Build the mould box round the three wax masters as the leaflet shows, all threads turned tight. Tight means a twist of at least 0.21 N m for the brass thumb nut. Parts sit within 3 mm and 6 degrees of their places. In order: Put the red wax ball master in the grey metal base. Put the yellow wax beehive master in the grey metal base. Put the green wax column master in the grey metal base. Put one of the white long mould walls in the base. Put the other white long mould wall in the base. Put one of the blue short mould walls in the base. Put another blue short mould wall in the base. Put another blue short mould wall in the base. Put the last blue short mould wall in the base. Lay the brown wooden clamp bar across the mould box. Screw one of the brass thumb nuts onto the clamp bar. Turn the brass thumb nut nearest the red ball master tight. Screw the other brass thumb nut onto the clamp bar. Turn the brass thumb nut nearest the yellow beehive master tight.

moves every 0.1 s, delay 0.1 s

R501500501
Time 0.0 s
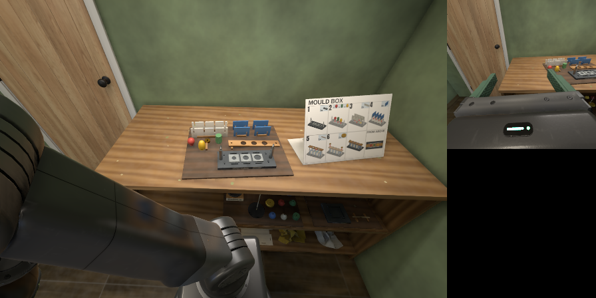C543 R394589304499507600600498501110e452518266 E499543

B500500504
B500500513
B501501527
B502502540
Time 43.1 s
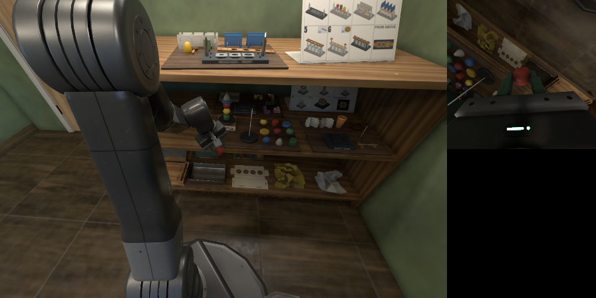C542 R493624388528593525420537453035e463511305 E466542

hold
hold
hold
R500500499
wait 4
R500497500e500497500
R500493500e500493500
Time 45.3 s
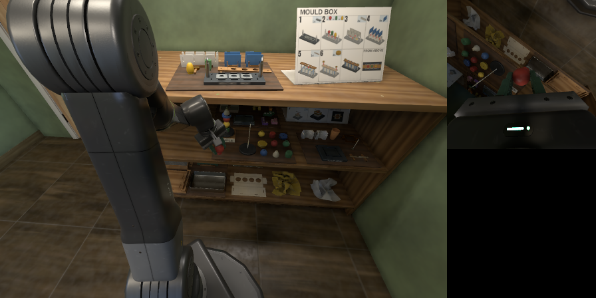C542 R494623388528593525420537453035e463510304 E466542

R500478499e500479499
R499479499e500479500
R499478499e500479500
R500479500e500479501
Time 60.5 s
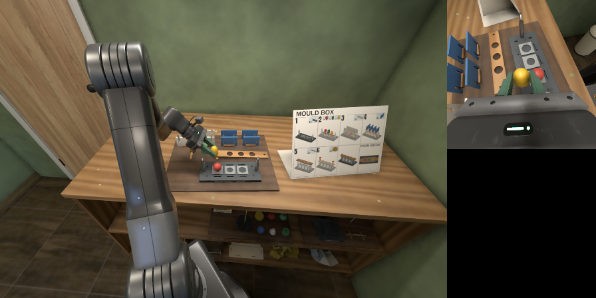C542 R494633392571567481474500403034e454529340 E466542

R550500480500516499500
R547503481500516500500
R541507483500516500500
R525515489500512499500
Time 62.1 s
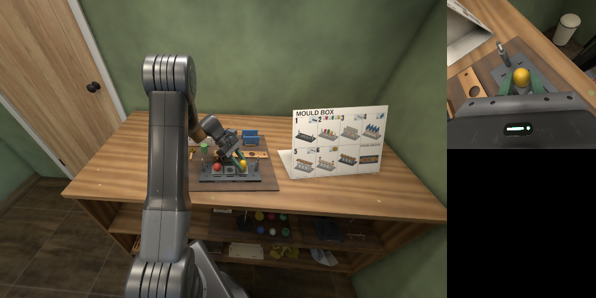C542 R520644383561567458443500418034e468536349 E466542

R499498498
hold
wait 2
R500501499
R500503499501500499500
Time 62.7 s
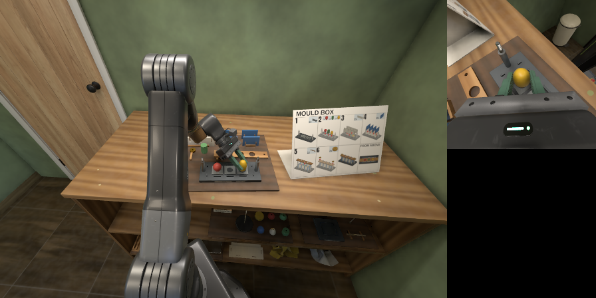C542 R520644382561567458443500418034e468536349 E466542

R500504499
R500504499
R500504499
R500505499
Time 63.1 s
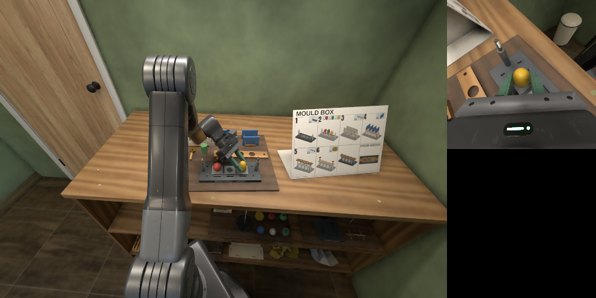C542 R520646382562567458443501418034e468537350 E466542

hold
R500501499
hold
hold
R500500499500500500512
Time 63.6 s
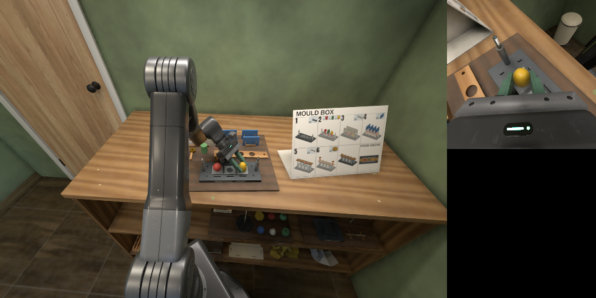C542 R520647383562567458443501418034e468537351 E466542

hold
hold
hold
hold
hold
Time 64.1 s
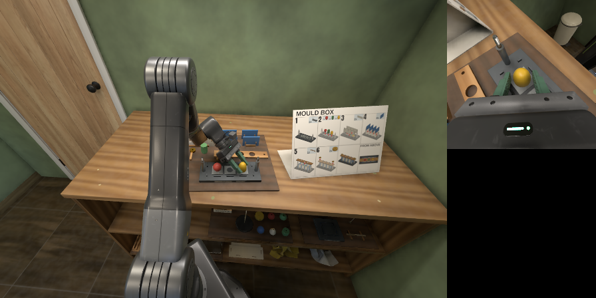C542 R520647382562566458443501418046e468538351 E466542

R499493498
R499483498
R499475500500496501500
R499470502500488501500
R496471506500479501500
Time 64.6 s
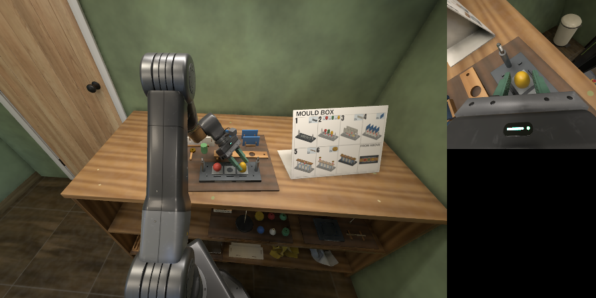C542 R520640383563567461447501415046e467532344 E466542

R489475511500473501500
R479482518500471502500
R471489525499470502500
R466495528499470502500
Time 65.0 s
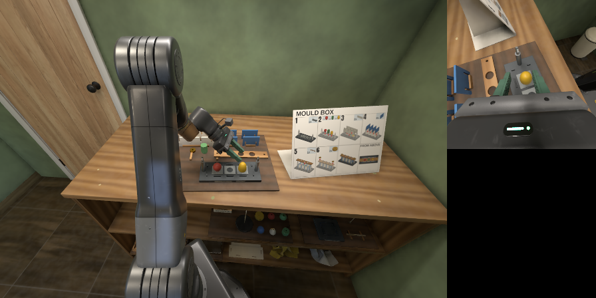C542 R515631388571568484479500402046e463525336 E466542

R463498529500470502500
R462499529500470502500
R462499528500470502500
R461500529500471502500
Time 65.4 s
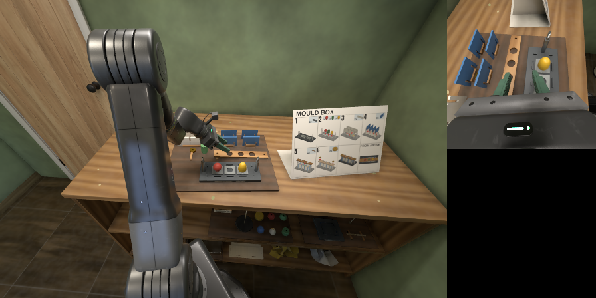C542 R498630402569570519528498404046e457521329 E466542

R458501530500471502500
R458503529500471502500
R462504526500471503500
R472507520500474502500
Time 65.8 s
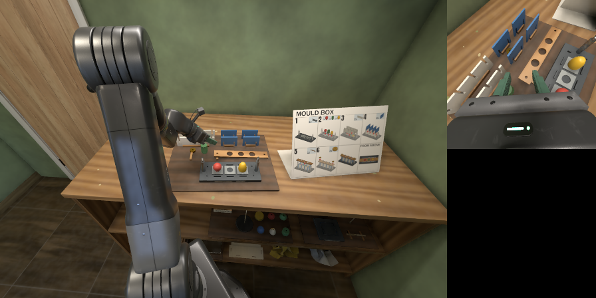C542 R483630414556572542562498421046e455521329 E466542

R485510511500480502500
R494512503500487502500
R499512500
R500509499
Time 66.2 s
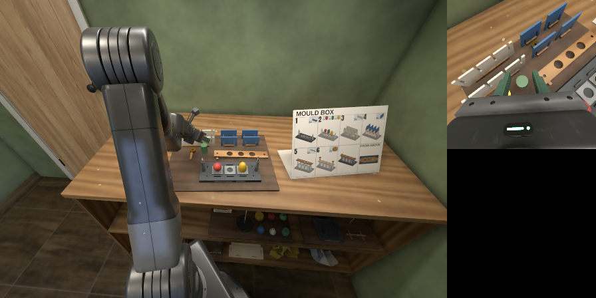C542 R474635420538573557583500444046e458522331 E466542

hold
hold
R500499499
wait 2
R500508499500499500508
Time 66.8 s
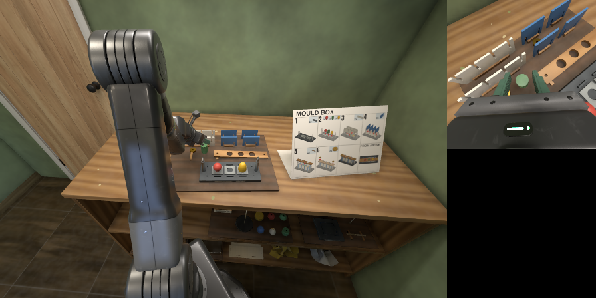C542 R474637420538573557583500444046e458522331 E466542

R500518499
R500525499
R500525499
R500520499
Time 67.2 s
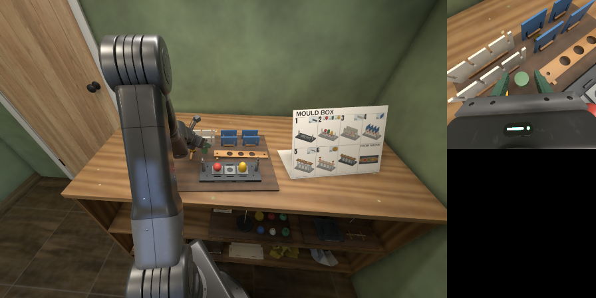C542 R474645420538573557583500445054e459527339 E466542

R500512499
hold
R500501498
hold
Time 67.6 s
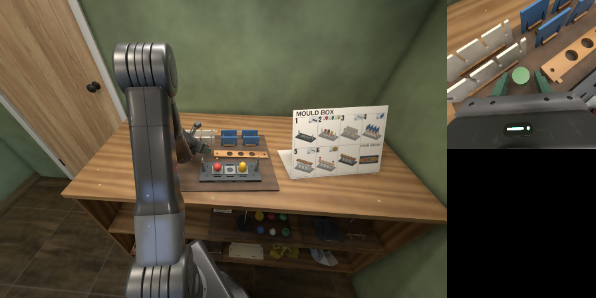C542 R474650420538573557583500445054e460529341 E466542

hold
R499499499500500499476
hold
R499499499500500500500
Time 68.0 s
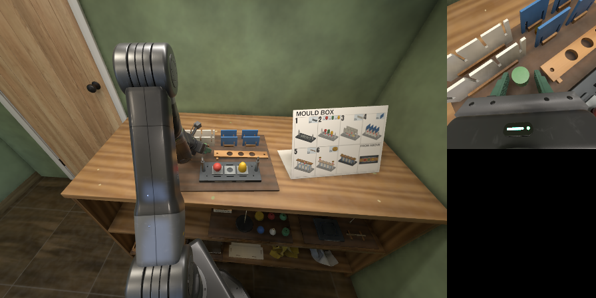C542 R474650420538573557583500445054e460529341 E466542

hold
hold
hold
R500497499
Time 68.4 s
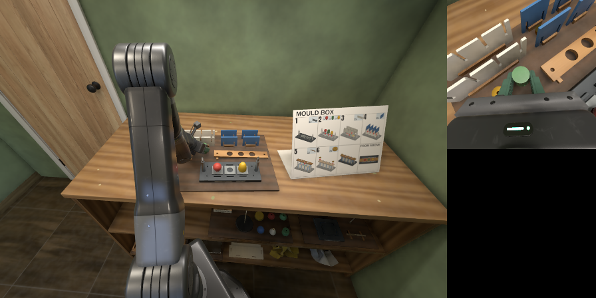C542 R474650420538573557583500445033e460529341 E466542

R500489499500500500496
R501478498500501500500
R505467494501505500500
R511462488501510500500
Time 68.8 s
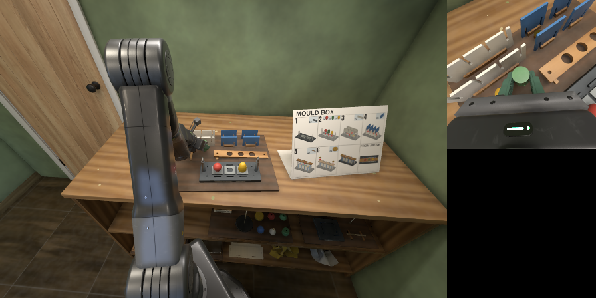C542 R475642419539573556582500442032e459525335 E466542

R520468477500512499500
R528479467500513499500
R533489461500512500500
R535496460500511500500
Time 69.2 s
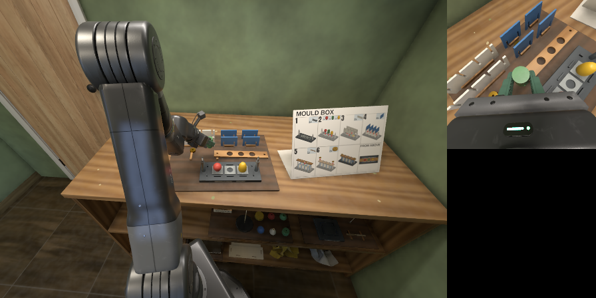C542 R486632407548573549570500429032e460518323 E466542

R535499460500510499500
R535501460499510499500
R534504461499511500500
R530508465500511500500
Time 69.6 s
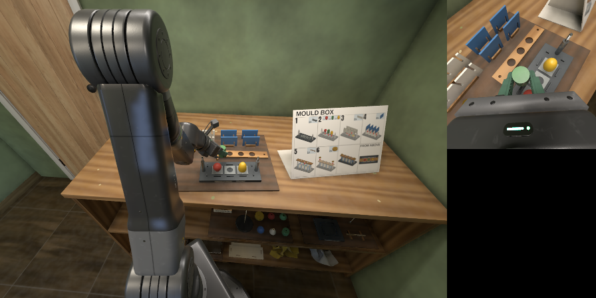C542 R501633390555573540559500419032e466515317 E466542

R518516477500508500500
R506523490500504500500
R500521498
R499514500
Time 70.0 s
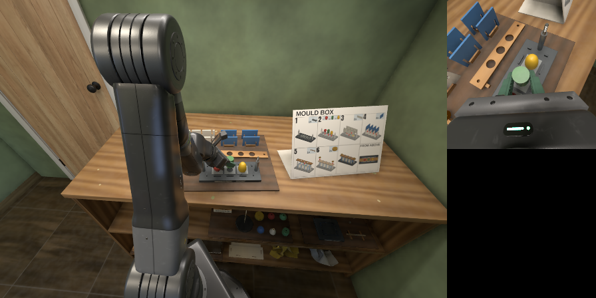C542 R506640384558573536553500415032e469516320 E466542

hold
R500501499
hold
hold
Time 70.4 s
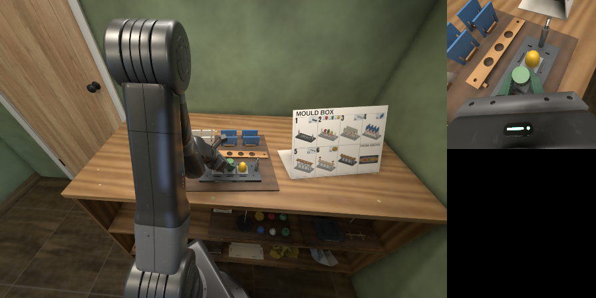C542 R506642384558573536553500415032e470518324 E466542

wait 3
R499500500
R500502500
R500504500
R500504500
R500503500
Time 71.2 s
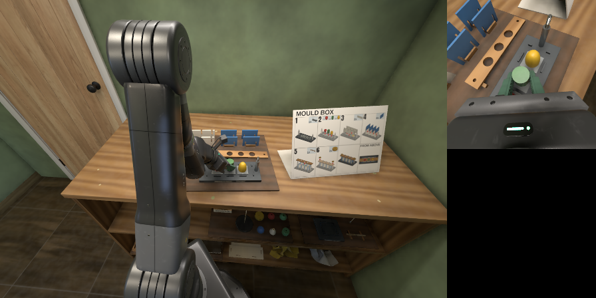C542 R506644385558573536553500415032e470519325 E466542

R500503499
R499504499
R499504499
R500503499
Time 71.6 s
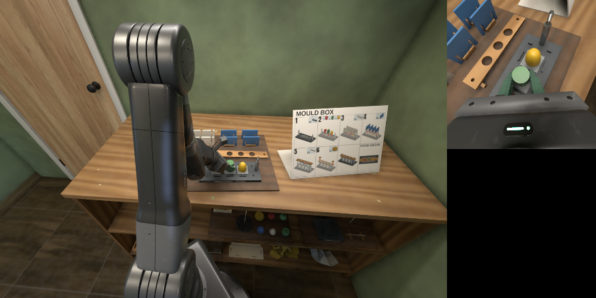C542 R506646385558573536553500415032e471520328 E466542

hold
R500499499
hold
hold
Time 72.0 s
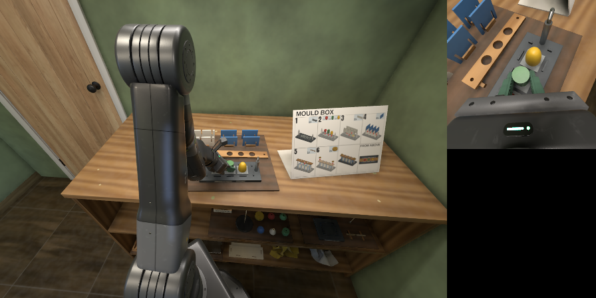C542 R506646385558573536553500415032e471520328 E466542

hold
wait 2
R499500500500501500512
hold
hold
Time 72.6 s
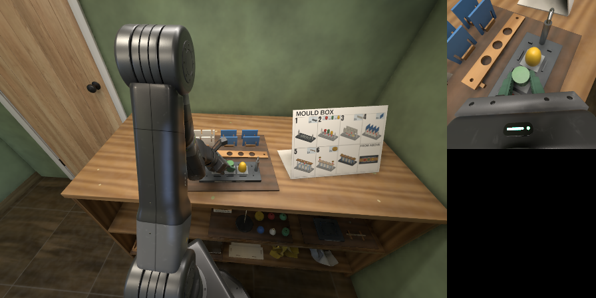C542 R506646385559573535552500415032e471520328 E466542

hold
hold
R500499499
R500496499
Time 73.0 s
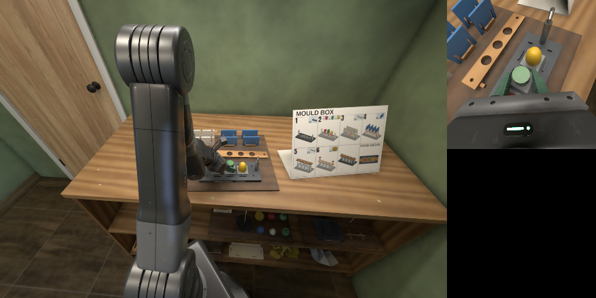C542 R506646385559573535552500415044e471520328 E466542

R500486499
R499475500501501500500
R497463503501505499500
R493459509500509499500
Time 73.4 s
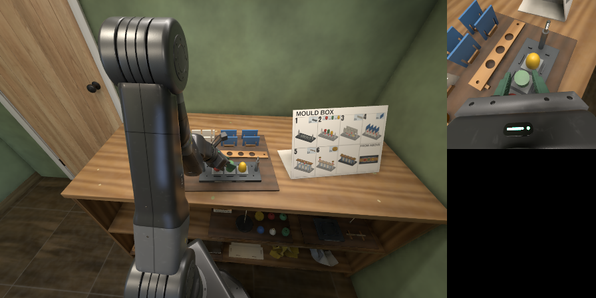C542 R506636386560572534549501413044e467516320 E466542

R483467521500512499500
R474480531500513498500
R469491537500513498500
R468497539500512498500
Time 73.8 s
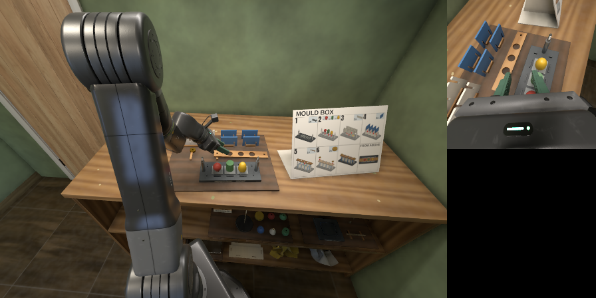C542 R496626398566572523533500406044e458518323 E466542

R468499540500511499500
R468499539501511499500
R469499539501511498500
R469500539501510498500
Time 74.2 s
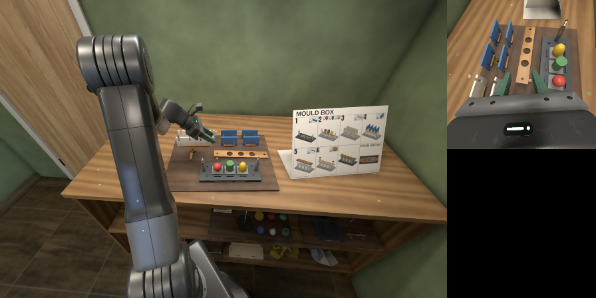C542 R483626415570570512517500401044e448528338 E466542

R469501539501509499500
R471503535501509499500
R479509525500509499500
R488513514500508499500
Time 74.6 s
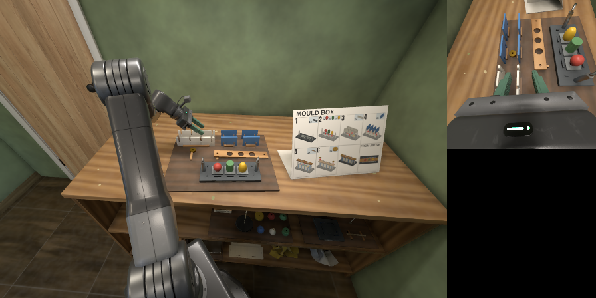C542 R472628429572569503504500400044e442538348 E466542

R495513505
R498510500501501500500
R500504499
hold
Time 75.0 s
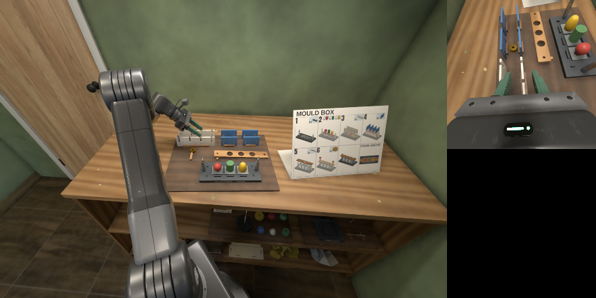C542 R470633431573569499499500400044e439545354 E466542

hold
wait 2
R500506498500500500481
R499513498500499500500
R499518498
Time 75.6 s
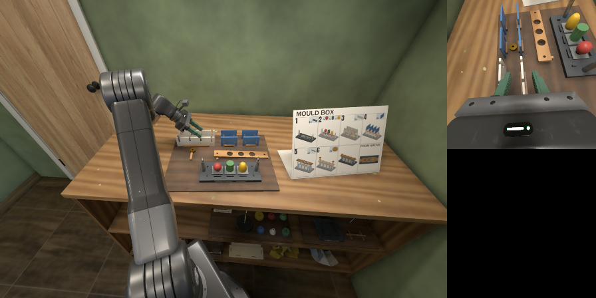C542 R470635431573569499499500400044e439546355 E466542

R500517498
R500513498
R500508498
hold
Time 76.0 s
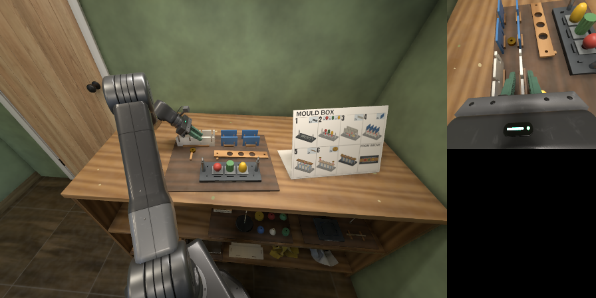C542 R469642431573569500500500400025e438549357 E466542

R500500499
hold
hold
R500499499500500500475
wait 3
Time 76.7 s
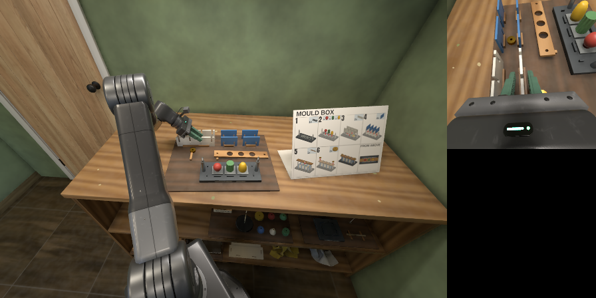C542 R470642431573569500500500400017e438549357 E466542

hold
hold
R500497499
R500488499
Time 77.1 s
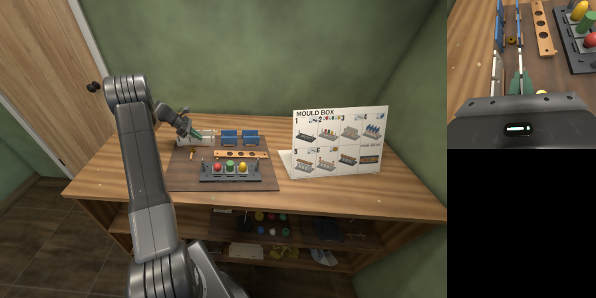C542 R470642431573569500500500400005e438549357 E466542

R500477499
R499465498
R500457498
R503452495
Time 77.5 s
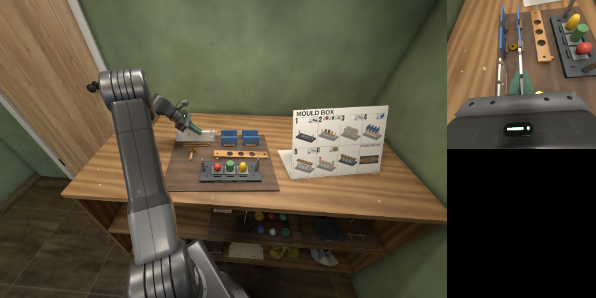C542 R469631431572569500500500400005e439545354 E466542

R508453489
R517461478
R525473468
R530485462
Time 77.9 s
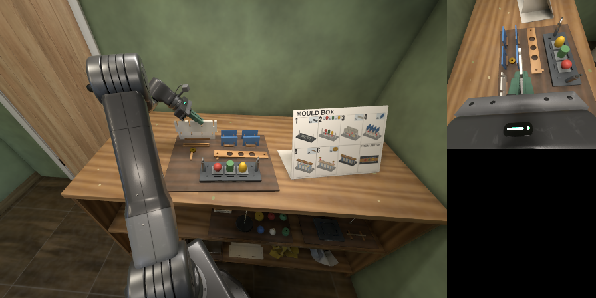C542 R476613423572569500500500400005e445531341 E466542

R531494460
R531499459
R532499459
R532499459
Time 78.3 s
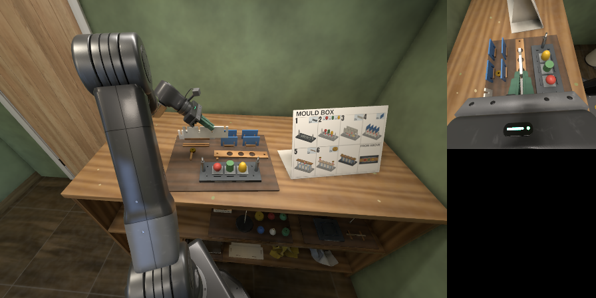C542 R488612408573569500500500400005e450524332 E466542

R532499459
R531499459
R531500459
R530506460
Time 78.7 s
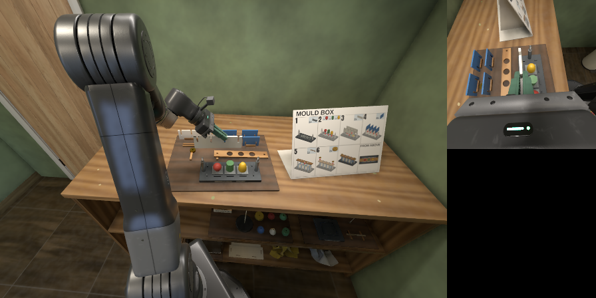C542 R503612389573569500500500400005e459515317 E466542

R528515463
R520528473499500500500
R511539485
R504540494
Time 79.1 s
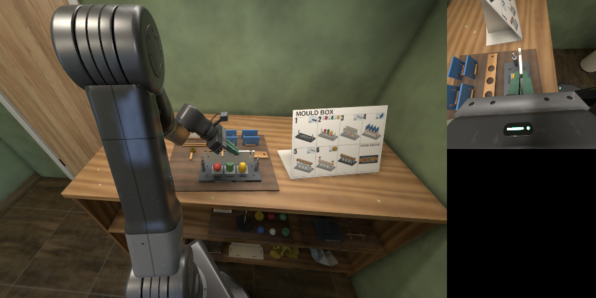C542 R512623377573569500500500400005e463515318 E466542

R501534498
R499523499
R499514499
R499506499
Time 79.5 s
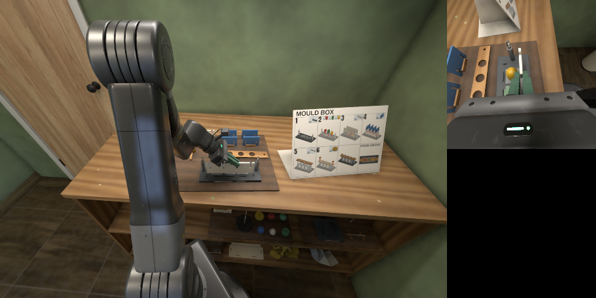C542 R513634377573569499500499400005e463519325 E466542

hold
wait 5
R500500499
R500502500501500502500
R500503501
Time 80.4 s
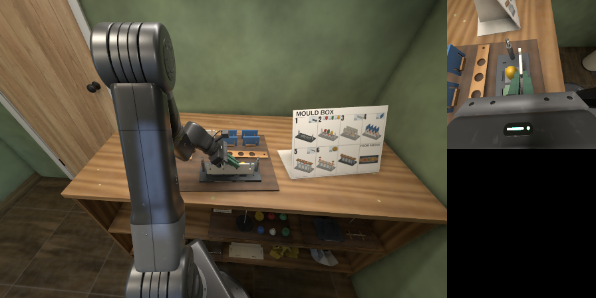C542 R513635377572570500500500400005e463519327 E466542

R500503501
R500502499
hold
R501499497
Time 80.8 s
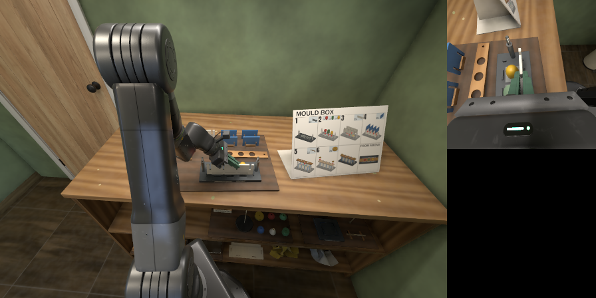C542 R513637377571570500500500400005e464520327 E466542

R501500497
R501501498
R500502499
R500503499
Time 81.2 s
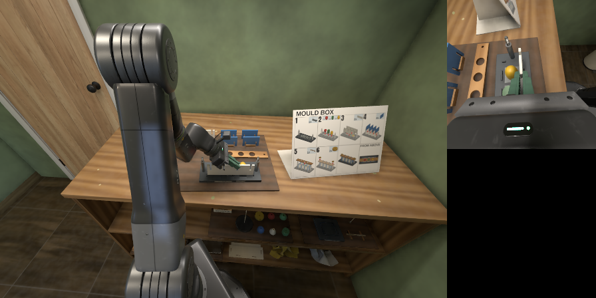C542 R513637377571570500500500400005e464520327 E466542

R499503499500500499500
R498502499
R498501499500500499500
R499500499500500499500
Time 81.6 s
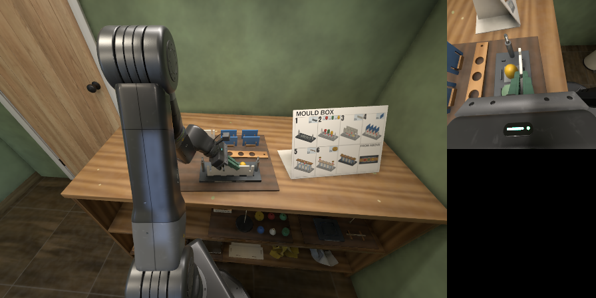C542 R513638377572569500500500400005e463521329 E466542

hold
hold
R500500499500500500512
hold
hold
